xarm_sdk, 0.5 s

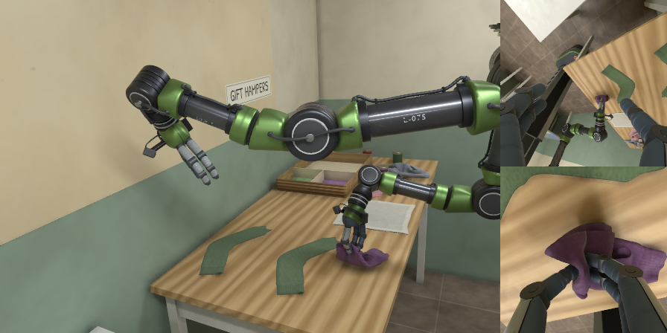R 485 -98 842, 4 11 -99, -33 -94 -12, 3, tips 0 -11 146, 12 9 147, -12 10 147. L 716 330 1217, -42 -21 -88, 76 -62 -21, 100, tips 0 59 145, 12 -58 147, -12 -58 147. Base. Camera 163 1040 1500, 49 -82 -29, -87 -49 -8
right.set_servo_cartesian([485.0, -97.5, 841.7, -173.3, -0.1, -19.5])
right.set_gripper_position(20)
right.move_thumb(0.0, -10.7, 145.8)
right.move_index(11.5, 8.7, 146.8)
right.move_middle(-11.5, 10.0, 146.8)
left.set_servo_cartesian([716.3, 330.0, 1217.1, -166.5, 24.8, 56.5])
left.set_gripper_position(672)
left.move_thumb(0.0, 58.8, 145.4)
left.move_index(11.5, -57.8, 146.7)
left.move_middle(-11.5, -58.1, 146.8)
base.move(0.0, 0.0, 0.0)

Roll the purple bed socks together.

right.set_servo_cartesian([474.0, -121.1, 855.6, -150.4, 0.1, -26.0])
right.set_gripper_position(0)
right.move_thumb(0.0, 12.5, 133.8)
right.move_index(11.5, -9.3, 138.4)
right.move_middle(-11.5, -8.8, 138.6)
left.set_servo_cartesian([716.2, 329.8, 1217.2, -166.4, 24.7, 56.5])
left.set_gripper_position(676)
left.move_thumb(0.0, 59.2, 145.2)
left.move_index(11.5, -57.6, 146.6)
left.move_middle(-11.5, -58.5, 146.8)
base.move(0.0, 0.1, 0.0)
